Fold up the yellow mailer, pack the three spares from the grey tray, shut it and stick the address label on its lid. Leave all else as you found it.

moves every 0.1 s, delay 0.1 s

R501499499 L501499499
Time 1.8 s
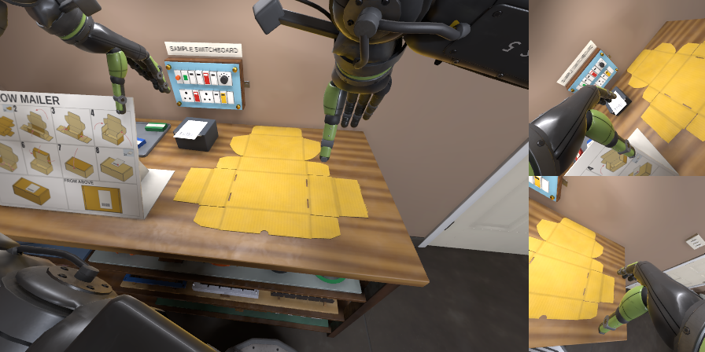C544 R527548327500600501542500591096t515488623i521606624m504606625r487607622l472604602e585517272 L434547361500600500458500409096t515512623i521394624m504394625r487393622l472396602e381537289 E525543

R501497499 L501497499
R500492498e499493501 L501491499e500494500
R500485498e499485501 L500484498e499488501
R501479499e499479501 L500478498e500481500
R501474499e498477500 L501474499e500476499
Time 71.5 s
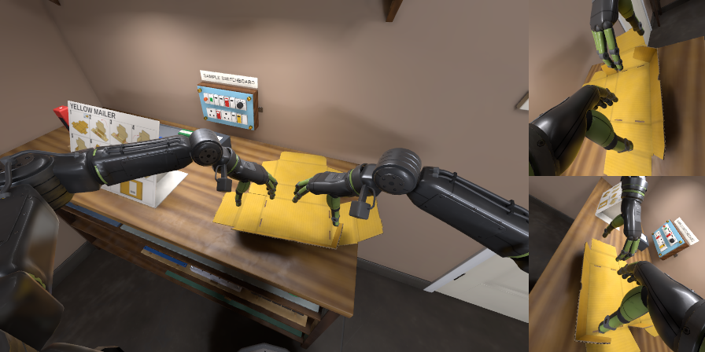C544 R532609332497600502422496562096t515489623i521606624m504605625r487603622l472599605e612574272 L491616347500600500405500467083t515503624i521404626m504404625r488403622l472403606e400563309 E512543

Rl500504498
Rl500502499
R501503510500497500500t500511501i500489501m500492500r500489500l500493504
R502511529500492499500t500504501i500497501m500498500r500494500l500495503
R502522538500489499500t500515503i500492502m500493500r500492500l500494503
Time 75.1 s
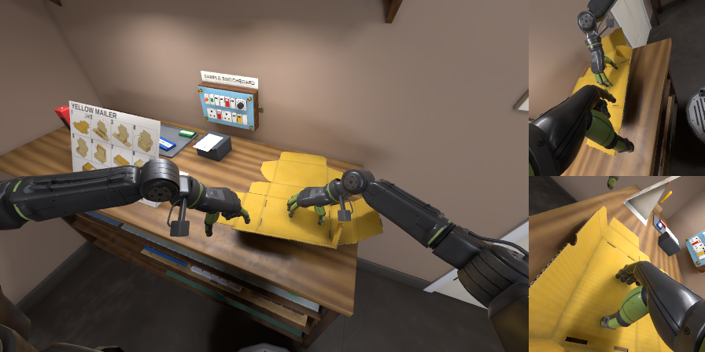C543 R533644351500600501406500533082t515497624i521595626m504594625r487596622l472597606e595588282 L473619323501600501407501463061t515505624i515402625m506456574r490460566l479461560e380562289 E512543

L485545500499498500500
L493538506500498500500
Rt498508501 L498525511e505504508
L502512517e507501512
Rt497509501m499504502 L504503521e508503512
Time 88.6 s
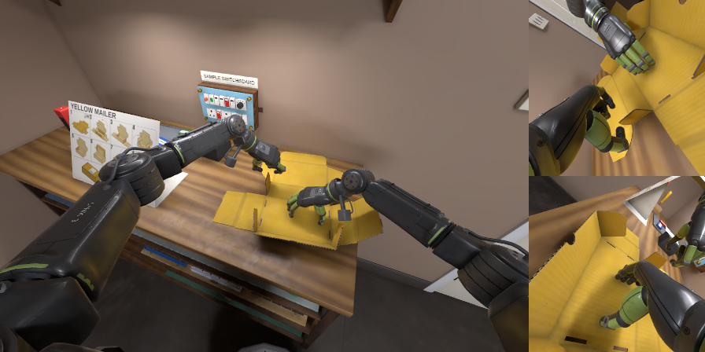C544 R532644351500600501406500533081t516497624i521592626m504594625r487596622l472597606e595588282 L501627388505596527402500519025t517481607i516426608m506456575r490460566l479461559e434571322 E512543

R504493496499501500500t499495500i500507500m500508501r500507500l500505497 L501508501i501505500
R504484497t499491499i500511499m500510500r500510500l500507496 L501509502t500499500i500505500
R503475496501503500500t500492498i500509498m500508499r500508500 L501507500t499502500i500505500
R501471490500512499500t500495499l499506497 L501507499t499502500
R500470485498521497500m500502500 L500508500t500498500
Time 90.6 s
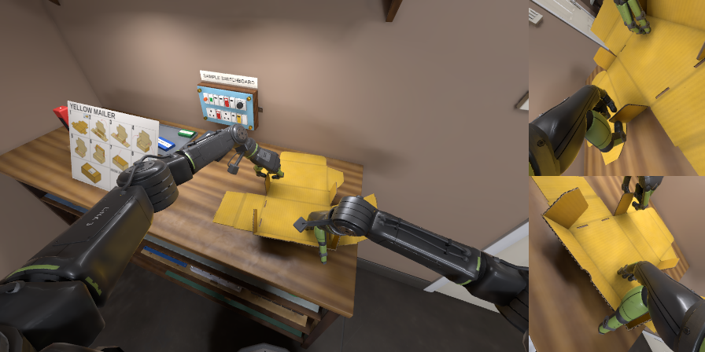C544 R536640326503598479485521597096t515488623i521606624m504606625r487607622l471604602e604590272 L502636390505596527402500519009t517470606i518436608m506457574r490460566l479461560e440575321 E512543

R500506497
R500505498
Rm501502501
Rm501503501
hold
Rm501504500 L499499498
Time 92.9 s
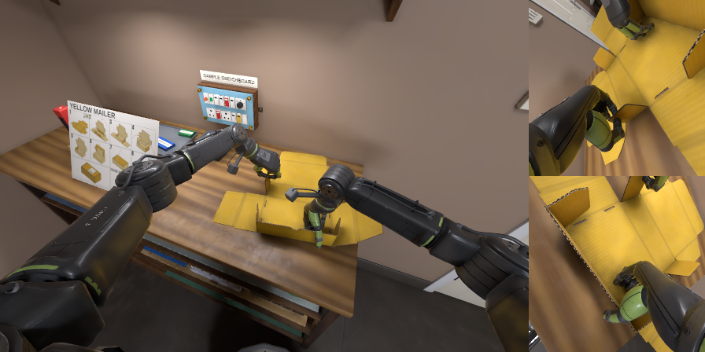C544 R535639331507587451487550586055t515508626i521576625m504581625r487580622l472581609e593585284 L502636389505596527402500519000t517464606i519448606m506457573r490459565l479461559e439575321 E512543

R500501503497500499500t501520494i500484497m500485499r500486500l500487500 Lt501490494i502509494m500500497r500500497l500500497
R500501503497500500500t499489500i501511502m500502501r500496500l500499500 Lt502486491i503512491
R499500503t499478501i500519502m500509501r500506500l500507500 Lt502487492m500500497r500500497l501499497
R499500502t499474502i500520502 Lt502485492i503512492m500500497r500500497
R500500500t499483499m500509501 Lm500500497l501499498
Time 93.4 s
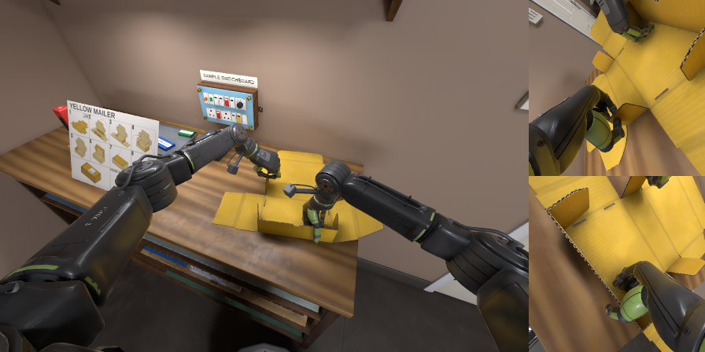C544 R535640333508584447487554583044t515515624i521574625m504575624r487577622l472581609e590585286 L502636389505596527402500519000t517464605i519450606m506456571r490459562l479460556e439575321 E512543

R500499499t500491499i500510500m500508501r500503500 Lm500500497r500500497l500500498
Rt500503500i501510500m500508501r500503500 Li503513491m500500497l500500498
Rt500508501i501510500m500508501r500501500
Rt500509501i501510501 Lm500500497r500499498l500499498
Rt500508501m500507502
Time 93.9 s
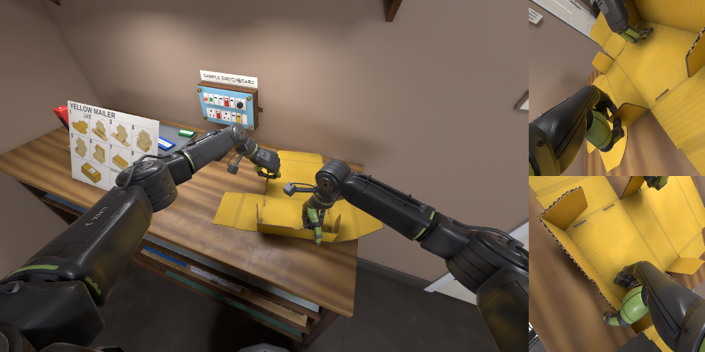C544 R535639333508584447487554583057t515507624i521579625m504580624r487582622l472584609e590585286 L502636390505596527402500519000t517464606i519450607m506456566r490459559l479460553e440575321 E512543

hold
Rt501506500i500509500 Lm500499498r499499498l500499499
Ri500509500
R500504500
R501507500 L500500498
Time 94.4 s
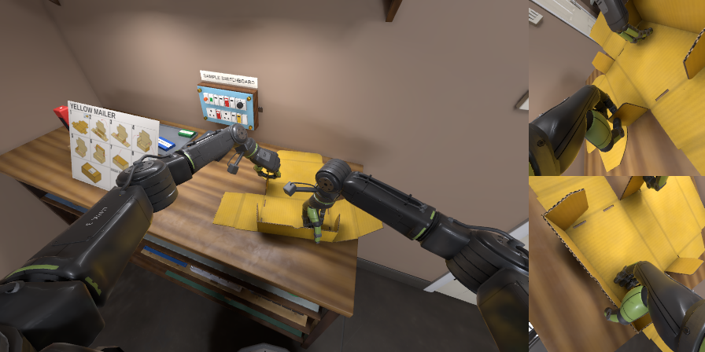C544 R535639333508584447487554583053t515513624i521580626m504582625r487582622l472584609e590585286 L502636390505596527402500519000t517464606i519450607m507455563r490458556l478458551e440575321 E512543

R502509500i500510500 L501500498
R502509501
R502509500498500499500i500513500m500508501
Rt500502500m500510501
R502508499i500516500m500511501
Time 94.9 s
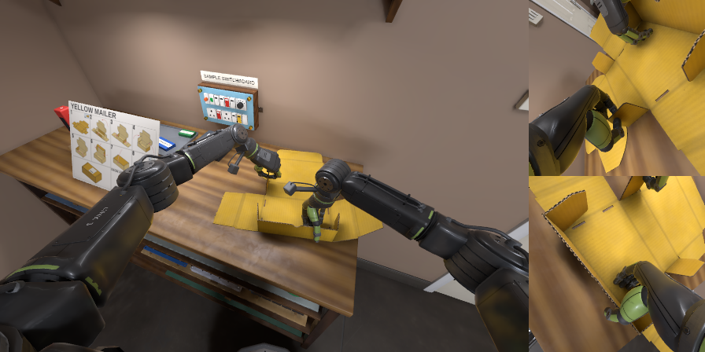C544 R535640335508585447487553583049t515513624i521577625m504578625r487582622l472584609e590585287 L502636390505596527402500519000t517464606i519450607m507455563r490458556l478458551e440575322 E512543

Rt500502500
Rt500502500i500517500m500512502r500501499
Ri500518500m500513502 L499499498501500500500
R502509499t500501500i500519499 L498497495504497500500
Ri500520499m500514502 L497495490507496499500
Ri500521499m500515502r500500501 L495494484510498498500
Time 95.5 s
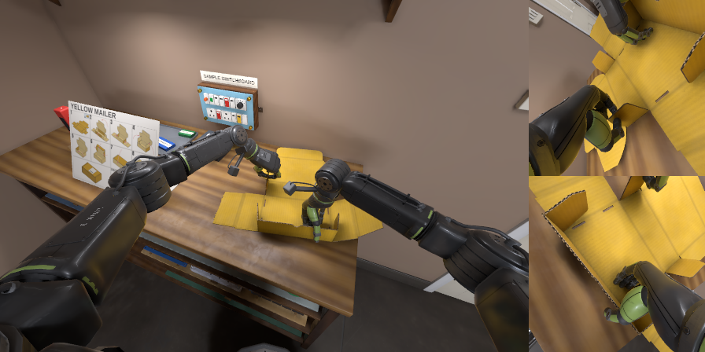C544 R535640335508585447487553583050t515512624i521577625m504578625r487582621l472584609e589585287 L502635389505595532401499517000t517464606i519450607m507455563r490458556l478458551e436575321 E512543

Ri500522499m500516502 L494495480512499498500
Ri500522499 L494496477513499498500
Ri500523499m500516502 L496498475513500498500
Rm500517502 L497502474513501498500
Ri500524498 L497508475513501498500
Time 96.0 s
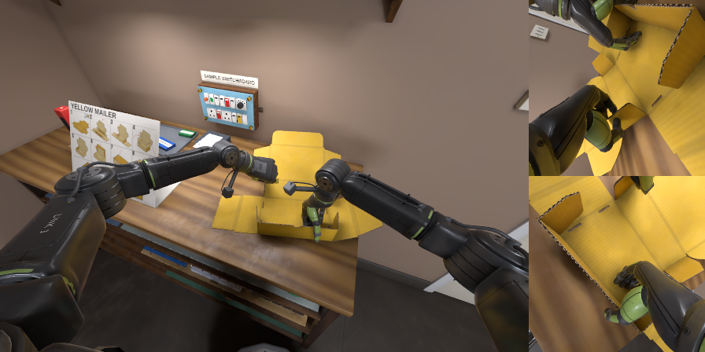C544 R535639335508585447487553584051t515512624i521578625m504579625r487582622l472584609e590585287 L499631379507584553401499515000t516463606i519449608m507455563r490458556l478458551e416575316 E512543

Rm499517501 L497512476512500498500
Ri500524498m499517501 L497516478511500498500
Ri500524498m499517501 L497518482510501499500
R502511500 L497520486509501499500
L498520491508500499500
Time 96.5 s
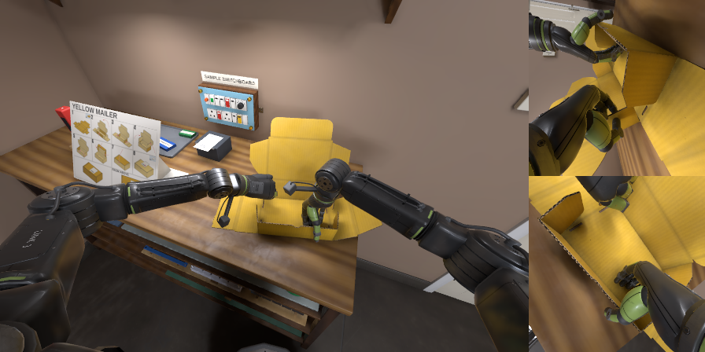C543 R535639336508585448487553584053t515513624i520581625m504582625r487582622l472584609e590585288 L499634370512569571401500516000t516463605i519449608m507455563r490458556l478458551e406581310 E512543

Ri501523498 L498518495505500500500
Ri501523498
hold
Rt500499500i502523498 L499508505500499501500
Rm500515502
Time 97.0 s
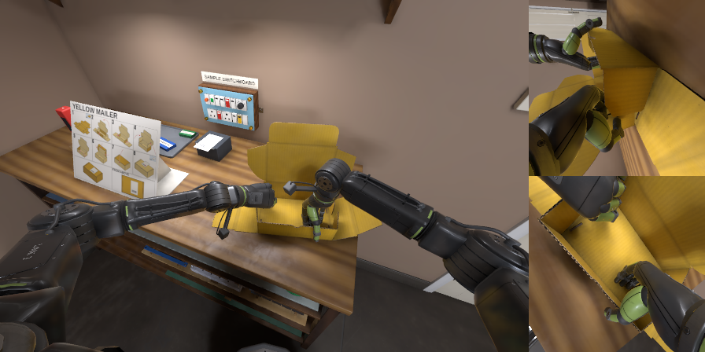C543 R535639336508585448487553584053t515513624i520581625m504582625r487582622l472584609e590585289 L498636367512564576401500516000t517464605i519449607m507455562r490458556l478458551e404588305 E512543

Ri502523499
hold
Ri502522498 L498509504
Rm499514501 L498510503
L498511502
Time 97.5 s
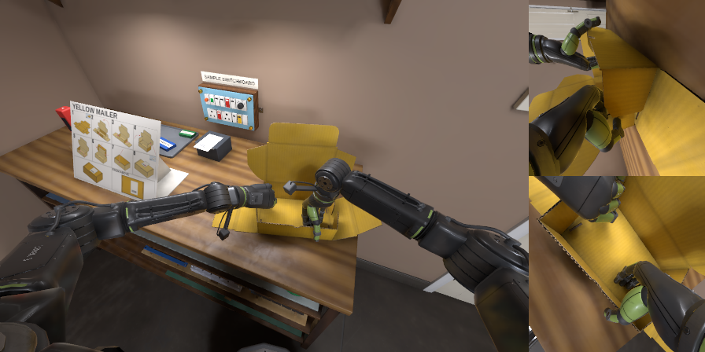C543 R535639336508585448487553584054t515512624i521581626m504582626r487582622l472584609e590585289 L498637367512564576401500515000t517464605i519449607m507455562r490458556l478458551e403588305 E512543

L498512501
Ri502523498 L498511501
Rm499514502
hold
Rm499513501
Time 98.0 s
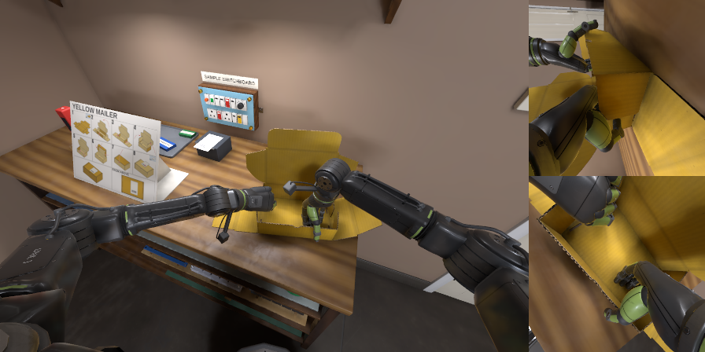C543 R535639336508585448487553584054t515512624i521581626m504582626r487582622l472584609e590585289 L498638365512564576401500515000t517464605i519449607m507455563r490458556l478458551e403590303 E512543

hold
L500507504501500500500
Ri502524497 L500507504505498499500
L499507504506496499500
Rt500501500m498512501 L499507504503497500500
hold
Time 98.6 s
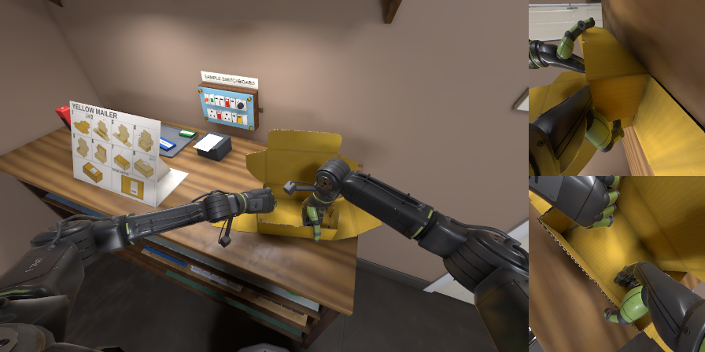C543 R535639336508585448487553584054t515512624i521581625m504582625r487582622l472584609e590585289 L498638365510558581401501512000t517464605i519449607m507455563r490458556l478458551e403595300 E512543

hold
hold
L499506505503500500500
L499506505505500500500
Rm498511502
L499506504501499501500
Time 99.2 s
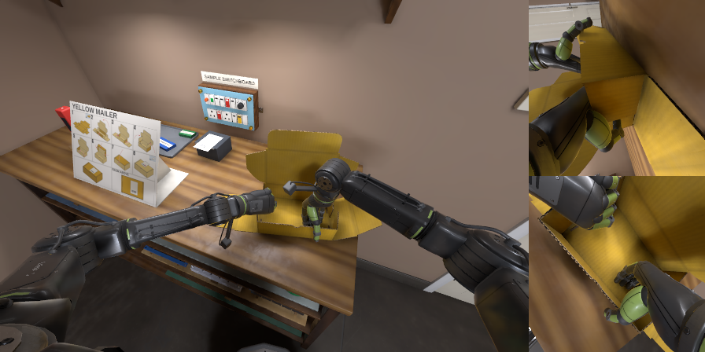C543 R535639336508585448487553584054t515512624i521581625m504582625r487582622l472584609e590585288 L498638365510555583401501512000t517464605i519449607m507455563r490458556l478458551e403597298 E512543

Rm499511502
hold
Rm499510502 L499505505
Rt499501501 L499505505500500500500
L499505505503500500500
Rt499501500 L499505504505500500500
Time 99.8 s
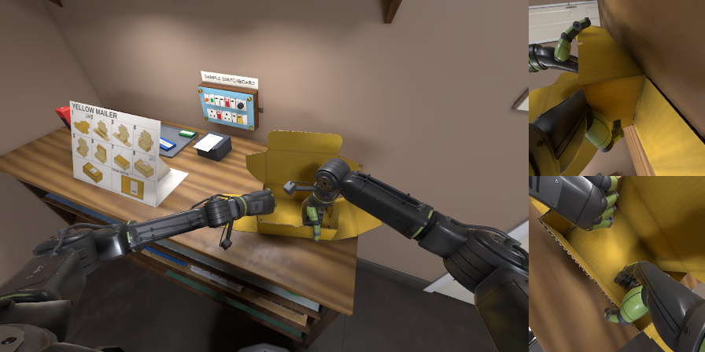C543 R535639336508585448487552584055t515512625i521581625m504582626r487582622l472584609e590585288 L498638365510554584401500512000t517464605i519449607m507455562r490458556l478458551e404598297 E512543

Ri502523498
hold
Rm499510501
Rt500501500
R503511499t500495500i502529496m499516500r500506500l500506500
R503506501498496500500t500485500i503537493m499524499r500513500l500512497
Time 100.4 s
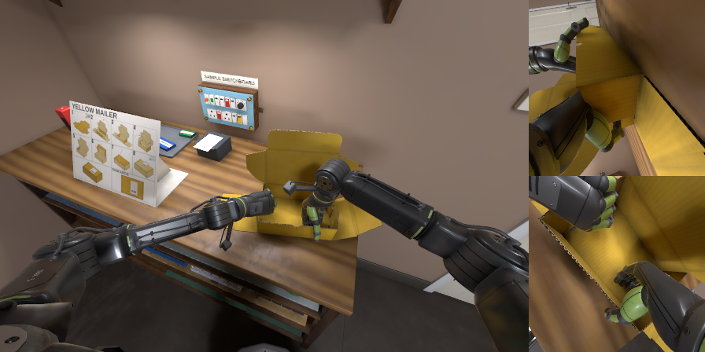C543 R535639336508585448487552584054t515512625i521582625m504582626r487582622l472584609e590585288 L498638366510551586401500512000t517464605i519450607m506455562r490458556l478458551e404600296 E512543

R502498503500492500500t500484499i503538492m499527498
R502488502501494500500t501491499i502536490m499525497
R503477500502498500500m500516497
R503457498507500501500t500501500i499496501m501500500
R505444495511498503500i498480507m501487502
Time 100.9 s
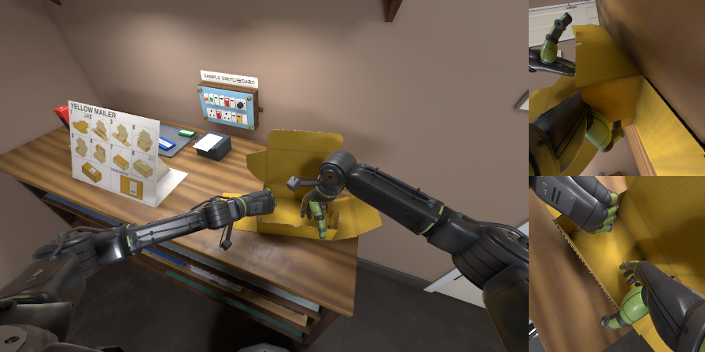C544 R536630335511587453480549585096t515498624i523620617m503612623r487595622l473592608e592582287 L498638365510551585401500512000t517464605i519450607m507455562r490458556l478458551e403599294 E512543

R513442498511490505500i498477507m501485502 L498505500
R523448503509481507500i499485504m500489501e526477488 L499505500502500500500
R534458508508477508500 L499505500
R542468511508477508500i500498501
R549481513509477507500
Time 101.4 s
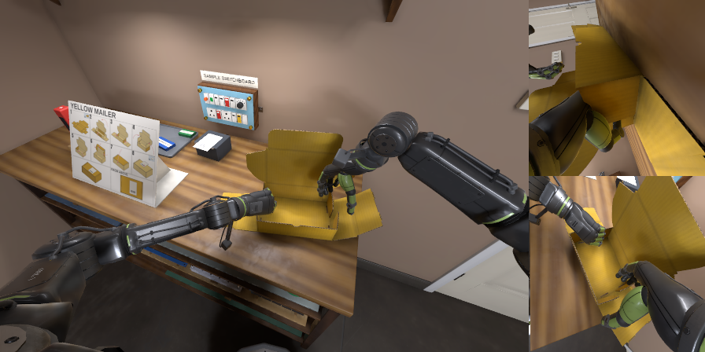C544 R548604338510596473451528582082t515499624i521596625m504596625r487595622l473592608e605571281 L498638365510551586401500512000t517464605i519450607m507455562r490458556l478458551e403599295 E512543

R552492514509477507500
R554501511509477507500
R554508507509477507500
R553516501509477507500
R549522495509477507500
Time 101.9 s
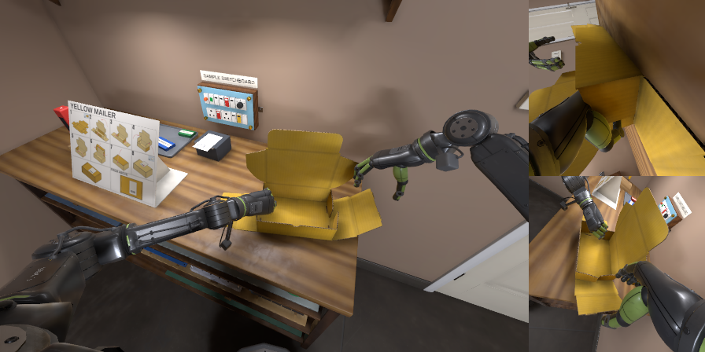C544 R576603345503600492417507556082t515499624i521595626m504595625r487595622l473592608e615572269 L498638365510551586401500512000t517464605i519450607m507455562r490458556l478458551e403599295 E512543

R540521492508481505500
R529517492506486504500
R514509496503492502500
hold
hold
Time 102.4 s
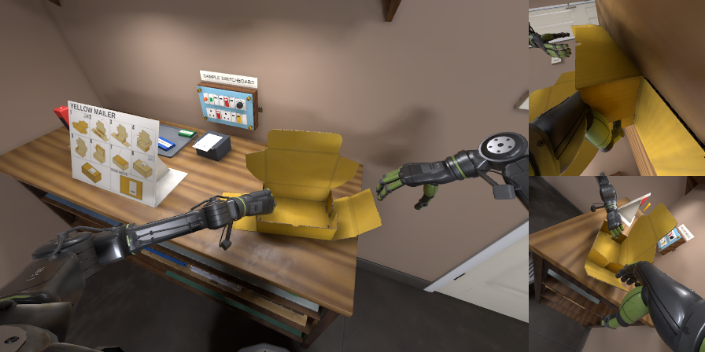C544 R591611342494600502406494532081t515499624i521595626m504595625r487595622l473592608e617577264 L497638365510551586401500512000t517464605i519450607m507455562r490458556l478458551e403599295 E512543

hold
hold
R505504501t500507500i500495500m500494500r500495500l500494501
R510511503500501500500t500513500i500489500m500488500r500489500l500488501
R512525501500503501500t500513500i500489500m500488500r500489500e499506497 Lt502485491i503513491r500499500
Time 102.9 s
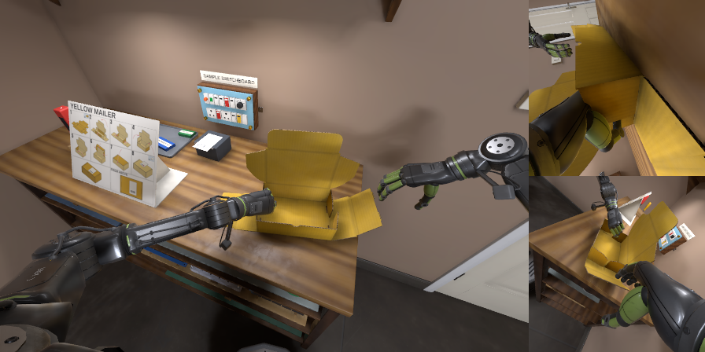C544 R592612342495600502405494532079t515500624i521594626m504594625r487594622l473591609e617577264 L497638365510551586401500512000t517464605i519450607m507455562r490458556l478458551e403599295 E512543

R510537499501504502500t500511500i500489500m500489500r500489500l499497499e500511493
R503534499502501503500t500504500i500496500m500495500r500495500l499500499
R493521501502498505500t500503500i500495500m500496500r500496500
R483502504502498505500t501505500
R477489504502499504500t500501500
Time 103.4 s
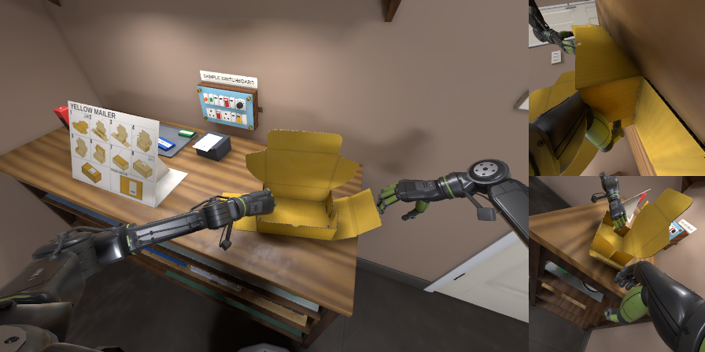C544 R594628343488599504407487533050t515514624i521580626m504579625r487580622l472581609e615582263 L497638365510551586401500512000t517464605i519450607m507455562r490457556l478458551e403599295 E512543

R477484503t500507499i500496499m500498499
R479485502500499501500t500499500i499500500m501500500
R477490504501496504500i500501500m500501500
R473496506503493508500
R472500506503492509500
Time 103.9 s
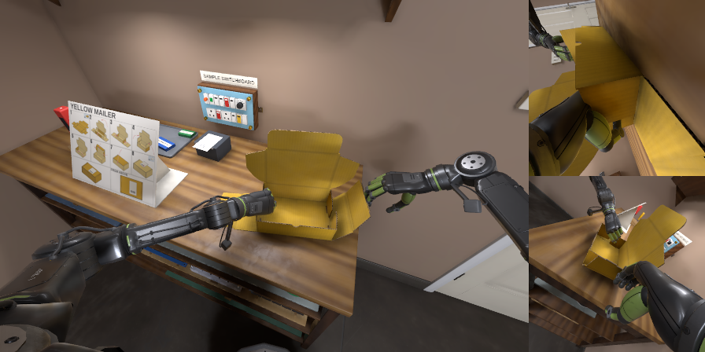C544 R581621346481598506406480529046t515517624i521578625m504578625r487579622l472581609e614583265 L497638365510551586401500512000t517464605i519450607m507455562r490457556l478458551e403599295 E512543

R472500505502492510500t500499500
R473500505502493510500
R474500505502494510500
R475502504502496510500m500501501
R476504503502499510500
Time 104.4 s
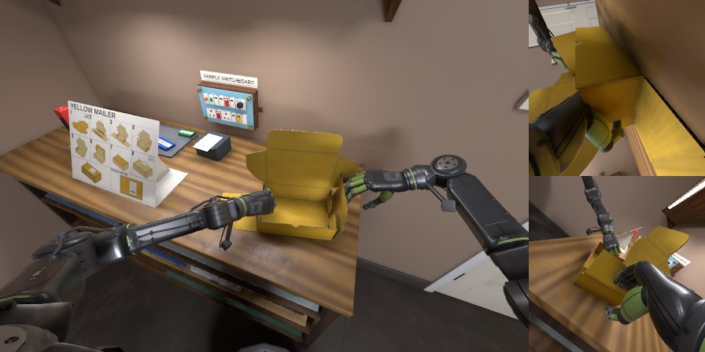C544 R568621348464593506408463516047t515516624i521578625m504578625r487579622l472581609e606588272 L498638365510551586401500512000t517464605i519450607m507455562r490457556l478458551e403599295 E512543

R478507502502500511500m501501501e491511501
R478510502502500511500
R478513502501500508500
R479513502501500505500m500500499
R483511502500500501500
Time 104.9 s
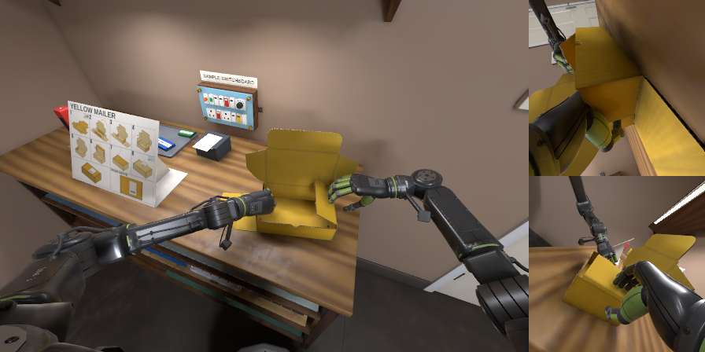C544 R554626350445583509418445513046t515516624i521577625m505576625r487579622l472581609e600594273 L497638365510551586401500512000t517464605i519450607m506455562r490457556l478458551e403599295 E512543

R489509503499500497500m499503501
R492507502498500488500
R492505501497500480500m499502501
R493504501497500477500
R493505500496500477500
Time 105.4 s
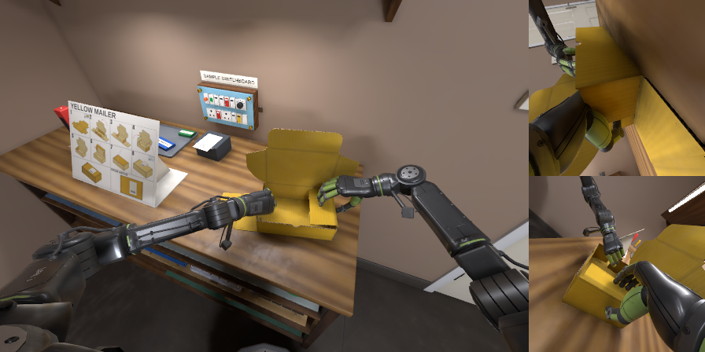C544 R549630351462592506409462515048t515516624i521578625m504580625r487579622l472581609e599594275 L498638365510551586401500512000t517464605i519450607m506455562r490457556l478458551e403599295 E512543

R494507500496500477500m500499500
R495508500496500479500
R497505500498500487500
Rm501498500
Rm501498501
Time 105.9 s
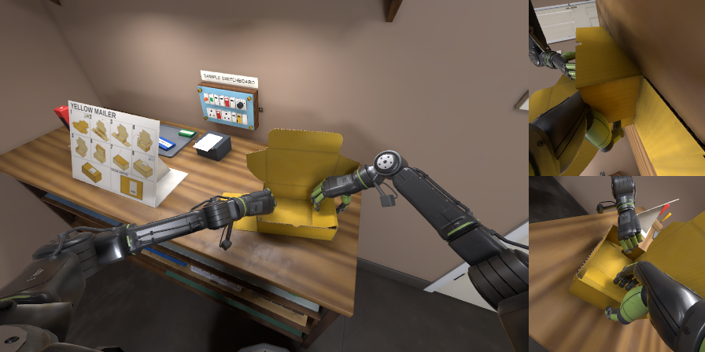C544 R549633352495600501401495516048t515516624i521578625m503580625r487579622l472581609e598588280 L498638365510551586401500512000t517464605i519450607m506455562r490457556l478458551e403599295 E512543

Ri499499500
Rm500497500
hold
R500501499501500499500t500506500i500494500r500493500l500493500 Lt501486492i502511493
R501506500506501496500t500512500i501488500m500499499r500487500l500487500 Lt501488493i502509494
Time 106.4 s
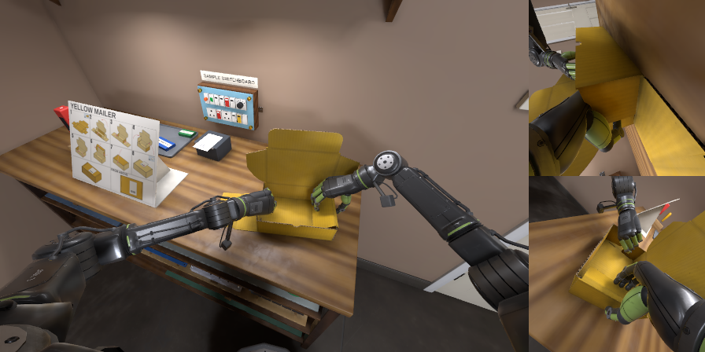C544 R549633352495600501401494516048t515516624i520578625m504579626r487579622l472580609e598588280 L498638365510551586401500512000t517464605i519450607m506455562r490457556l478458551e403599295 E512543

R503510500511501493500i501501500r500487499l500487500e511502489 Lt501490494i502508495
R504509501515501494500t500501500i500499500m500499500r500493500l500494500 Lt500491495i501507496
R504507502518500496500t500500499i499499499m500498500r500502500l500503500
R504505503519500497500t500503499i499495499m500497500 Lt500492496i501506497
R505503503518500498500t500505499i500494499m500496500r500500499l500502500 Li500505497
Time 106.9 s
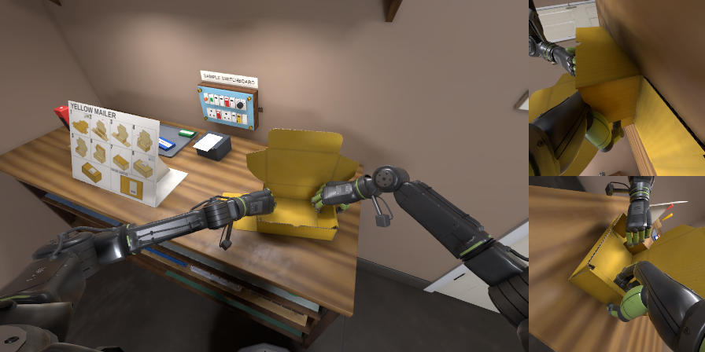C544 R550638353504596527401499516037t515523624i521574625m504577625r487569622l472570609e603590274 L498638365510551586401500512000t517464605i521450608m506455562r490457556l478458551e403599295 E512543

R505502503518500498500r500498499 Lt501493496
R504502503515500498500t500503500i500495500l500498500 Lt501493496
Rt500503500i500494500m500498500l500498500 Li500504498
R500500501502500500500t500504499i500494499m500497499l500498500
R500500500t500505499i500493499m500496499l501497500
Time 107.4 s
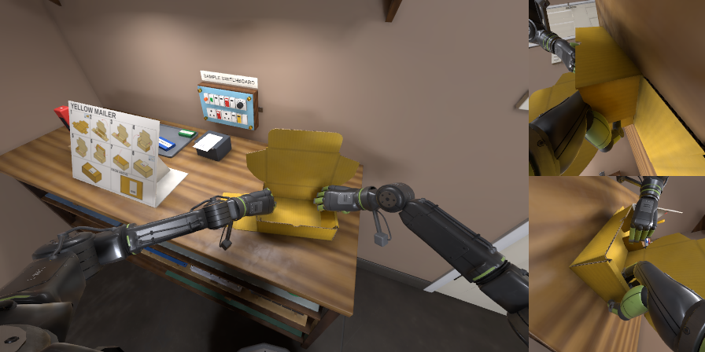C544 R552638356506587548401498515028t515529623i521570625m504573625r487568621l472570609e608594266 L498638365510551586401500512000t517464605i520450608m506455562r490457556l478458551e403599295 E512543

Rt501506499i499493499
Rt501504499i499495499m500498500 L500499499500500500500
Ri499495499m500498500l500498500
Rt500504499
hold
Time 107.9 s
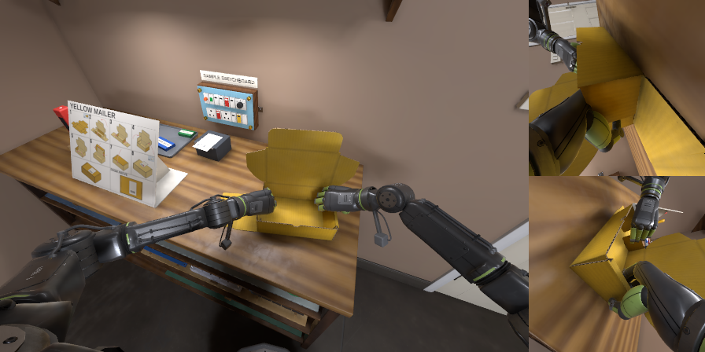C544 R552639355506587548401498515020t515532623i521566625m504568624r487568621l473566609e608594265 L498638365510552585401500512000t516464605i519449608m506455562r490457556l478458551e403599295 E512543

Rl500499500
Ri500496499m500499500 L500500499
R499497499502500500500i500495499 L499502500502500500500
R499496499503500499500l500499500 L499505500503500500500
R501497500507500499500t501505499 L498506500
R503499501512500498500m500499500 L498506500
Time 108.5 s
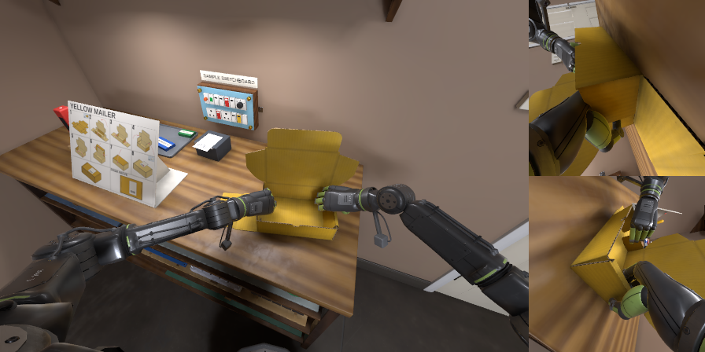C544 R552638355506586550401498515019t515532623i521565625m504567624r487568621l473565609e608594264 L498638365510550586401500512000t517464605i519449608m506455562r490457556l478458551e403600294 E512543

R504500502514501497500t500505499 L499506500502500500500
R503499503513501497500i500495499 L499506500
R502500502510501497500m500499500l500499500
R501500501508502497500t499503499i500494499
R500500500505502498500
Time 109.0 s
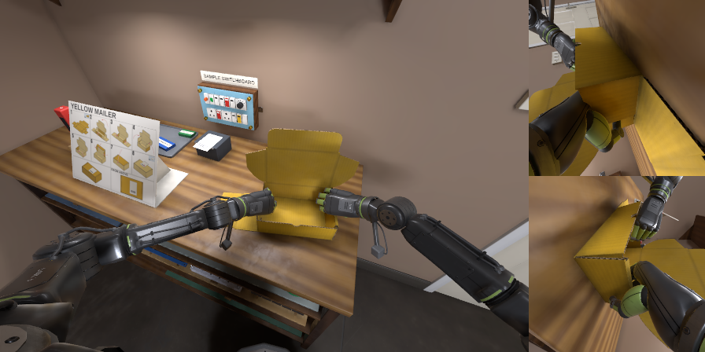C544 R553638358510573568401499516013t516536622i521564625m504566624r487568621l472564609e610597259 L498638366510550586401500512000t517464605i519449608m506455562r490457556l478458551e403600295 E512543

R500501499502502499500t500503500m500499500l500499500
R500504499501501499500
R499507500502500499500i500496499m500499500l500499500
R499510499501501499500t500503499i500495499m500498500l500499500 Lt501494497
R500510499t500504499l500498500
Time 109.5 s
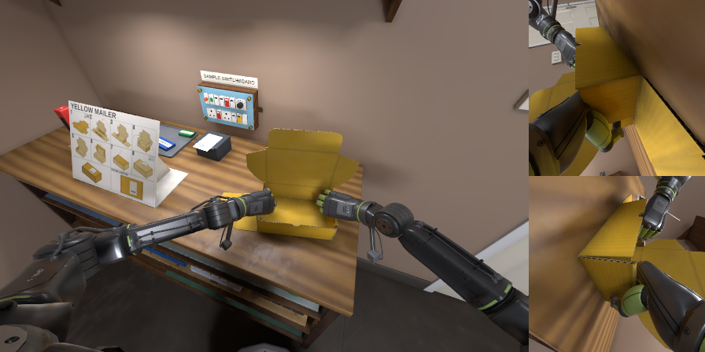C544 R553638358514568572402501519010t515537622i521562625m504564624r487568621l472562609e609599257 L498638366510550586401500512000t517464605i519449608m506455562r490457556l478458551e403600295 E512543

R500509499500502498500
R499510499500503496500t502505499m500499500
R499511499500503496500i500495499
R500512498501503496500
R500511498t503507498m500499500l500499500
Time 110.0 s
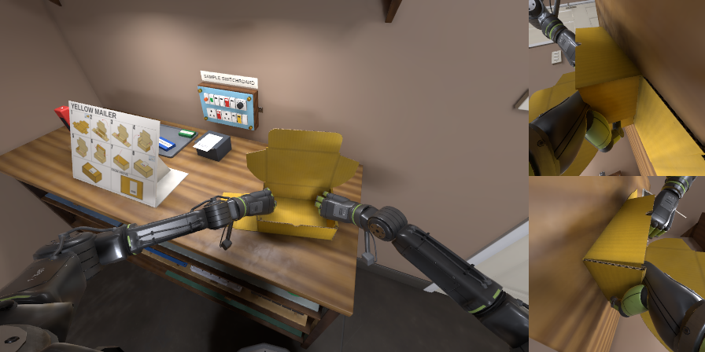C543 R553641358519567572403503522010t514537623i521561625m504563624r487568621l472560609e607602257 L498638366510550586401500512000t517464605i519449608m506455562r490457556l478458551e404600295 E512543

R501511498500501498500i499495499
hold
R501510499501501498500
hold
hold
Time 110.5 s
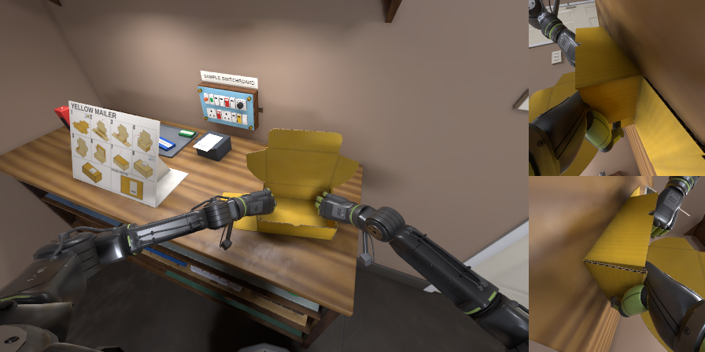C543 R553641358522566572403506524009t514537623i520561625m504562624r487568621l472559609e606603257 L498638366510550586401500512000t517464605i519449608m506455562r490457556l478458551e403600295 E512543

R501511498503501498500
R501512498505501498500
R501513498
hold
hold
